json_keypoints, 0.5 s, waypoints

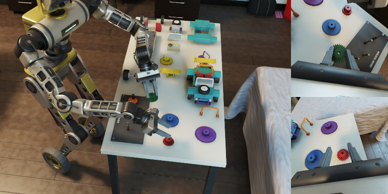R 714 -100 838, 71 39 -59, 49 -87 0, 47. L 538 52 844, 51 -38 -78, -60 -80 0, 34. Base. Camera 1137 -971 2031, -37 60 -71, 84 54 1
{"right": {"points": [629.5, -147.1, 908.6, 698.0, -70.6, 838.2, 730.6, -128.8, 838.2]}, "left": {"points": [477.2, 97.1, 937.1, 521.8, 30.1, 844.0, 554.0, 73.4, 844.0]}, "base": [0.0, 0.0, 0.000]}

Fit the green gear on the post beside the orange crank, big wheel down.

{"left": {"points": [449.7, 54.1, 932.2, 475.7, -19.9, 839.0, 510.1, 3.7, 839.2]}, "base": [0.1, 0.0, 0.000]}
